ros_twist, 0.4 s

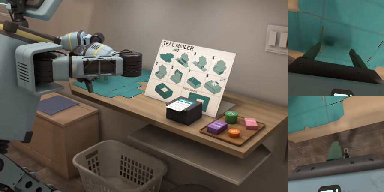R 388 -97 64, 31 9 -95, 2 -100 -9, 0. L 596 79 37, 0 0 -100, 0 -100 0, 92. Base. Camera -672 -1470 738, 67 64 -38, 68 -73 -2

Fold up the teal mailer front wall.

right_twist: {linear: {x: 0.000, y: 0.000, z: 0.000}, angular: {x: 0.00, y: 0.00, z: 0.00}}
right_gripper: {position: 0.000}
left_twist: {linear: {x: 0.001, y: -0.004, z: -0.008}, angular: {x: 0.00, y: 0.00, z: 0.00}}
left_gripper: {position: 0.092}
cmd_vel: {linear: {x: 0.000, y: 0.000}, angular: {z: 0.000}}
